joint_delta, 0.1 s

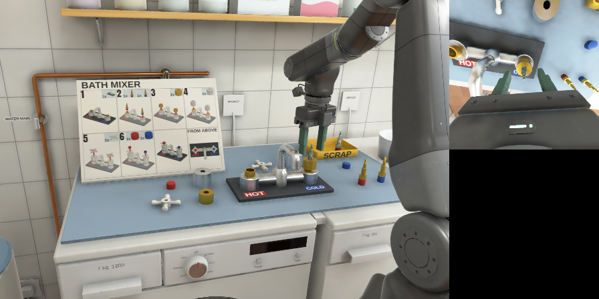R joints 34 30 84 0 66 168, 421 -322 123, 0 0 -100, -37 -93 0, 57. Torso joints 410. Base. Camera 71 589 471, 54 -76 -36, -81 -59 3

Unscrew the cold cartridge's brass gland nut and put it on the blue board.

R500520520500458500500 B500500500
